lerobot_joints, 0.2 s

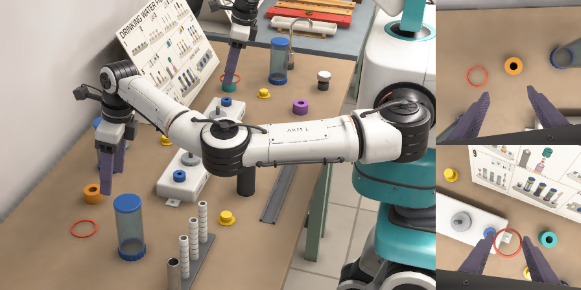R joints 113 50 -117 97 -82 69 29, 535 -272 970, 20 5 -98, 24 -97 0, 57. L joints 85 26 -78 57 -105 89 38, 642 237 946, 14 4 -99, 15 -99 -2, 76. Torso joints 375. Base. Camera 51 1238 1807, 27 -78 -56, -95 -32 0
{"right_j1.pos": 113.1, "right_j2.pos": 49.9, "right_j3.pos": -117.5, "right_j4.pos": 96.6, "right_j5.pos": -82.4, "right_j6.pos": 68.8, "right_j7.pos": 29.5, "right_grip.pos": 45, "left_j1.pos": 84.8, "left_j2.pos": 26.0, "left_j3.pos": -78.4, "left_j4.pos": 56.8, "left_j5.pos": -105.1, "left_j6.pos": 89.2, "left_j7.pos": 38.2, "left_grip.pos": 59, "t1.pos": 374.6, "forward.pos": 0.0, "left.pos": 0.0, "turn_left.pos": 0.0}

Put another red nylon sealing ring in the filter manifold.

{"right_j1.pos": 112.1, "right_j2.pos": 44.3, "right_j3.pos": -114.5, "right_j4.pos": 97.1, "right_j5.pos": -81.0, "right_j6.pos": 69.1, "right_j7.pos": 28.0, "right_grip.pos": 41, "left_j1.pos": 84.3, "left_j2.pos": 27.9, "left_j3.pos": -78.1, "left_j4.pos": 51.3, "left_j5.pos": -106.3, "left_j6.pos": 85.5, "left_j7.pos": 35.0, "left_grip.pos": 61, "t1.pos": 374.5, "forward.pos": 0.0, "left.pos": 0.0, "turn_left.pos": 0.0}
